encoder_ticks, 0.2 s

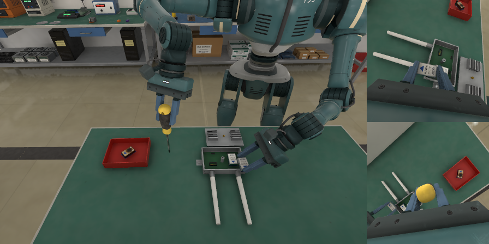R joints 106 52 -108 93 -97 71 -127, 566 -306 246, 35 -7 -93, -19 -98 1, 33. L joints 36 5 -38 78 -130 69 -35, 535 -58 78, 22 -64 -74, -94 -34 1, 45. Torso joints 442. Base. Camera 922 -157 591, -70 -19 -69, -25 97 -1
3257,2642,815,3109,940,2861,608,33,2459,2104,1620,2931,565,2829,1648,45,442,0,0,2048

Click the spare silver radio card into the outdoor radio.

3256,2643,815,3110,939,2860,608,0,2473,2034,1582,2874,536,2804,1651,35,442,0,0,2048
